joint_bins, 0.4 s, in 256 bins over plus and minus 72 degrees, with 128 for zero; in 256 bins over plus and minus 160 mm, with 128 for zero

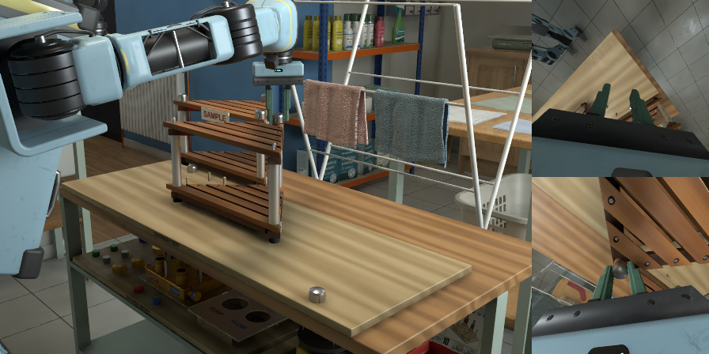R joints 118 5 -100 45 -77 89 166, 633 -81 225, 1 0 -100, -80 60 -1, 26. L joints 128 71 -95 114 101 -99 -9, 412 366 272, 0 -1 -100, 80 60 0, 35. Torso joints 464. Base. Camera -312 -1144 510, 62 73 -29, 76 -65 0

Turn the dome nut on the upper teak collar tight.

128 128 128 128 128 128 128 83 128 128 128 128 128 128 128 82 128 128 128 128
